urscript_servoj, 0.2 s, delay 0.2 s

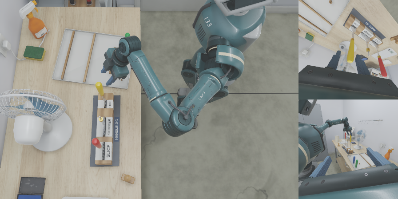R joints -6 45 53 127 -40 86 -49, 275 -286 1283, 27 96 -7, 93 -25 27, 110. L joints 126 61 -106 114 -98 92 -99, 476 326 1222, 43 25 -87, -53 85 -2, 46. Torso joints 487. Base. Camera 267 732 2235, 3 -32 -95, -99 -17 3
servoj([-0.1046, 0.7931, 0.9275, 2.2144, -0.7042, 1.4925, -0.8568]) # right
rq_move(0) # right
servoj([2.1997, 1.0728, -1.8540, 1.9812, -1.7078, 1.6138, -1.7288]) # left
rq_move(148) # left
set_torso([0.487])
set_base([0.000, 0.000, 0.0000])

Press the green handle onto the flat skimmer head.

servoj([-0.1054, 0.7918, 0.9277, 2.2152, -0.7050, 1.4930, -0.8576]) # right
servoj([2.1573, 0.8943, -1.8395, 2.0876, -1.6518, 1.5940, -1.4758]) # left
set_base([0.000, 0.000, 0.0001])
